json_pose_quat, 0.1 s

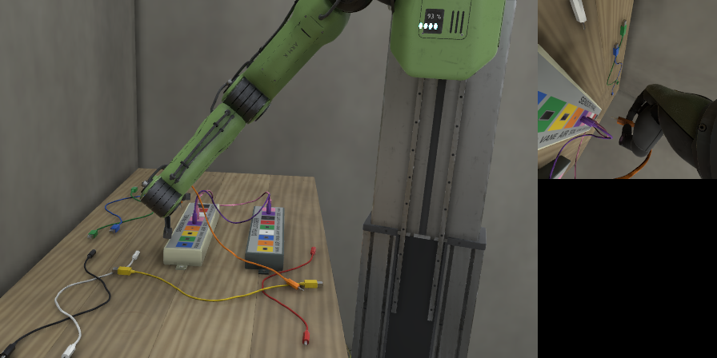R -34 -589 131, -96 18 -20, -18 -98 -4, 2, tips 18 35 106, 19 57 108, 6 46 63, -10 43 56. Base. Camera 1106 58 543, -91 -33 -27, -35 93 4
{"arm": {"position": [-0.034, -0.589, 0.131], "rotation": [0.072, -0.774, 0.059, 0.627], "gripper": 0.002, "thumb": [0.018, 0.035, 0.106], "index": [0.019, 0.057, 0.108], "middle": [0.006, 0.046, 0.063], "ring": [-0.010, 0.043, 0.056]}, "base": [0.000, 0.000, 0.000]}

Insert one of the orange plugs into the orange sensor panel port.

{"arm": {"position": [-0.036, -0.590, 0.112], "rotation": [0.074, -0.788, 0.032, 0.610], "gripper": 0.000, "thumb": [0.019, 0.046, 0.101], "index": [0.020, 0.046, 0.101], "middle": [0.007, 0.046, 0.063]}}
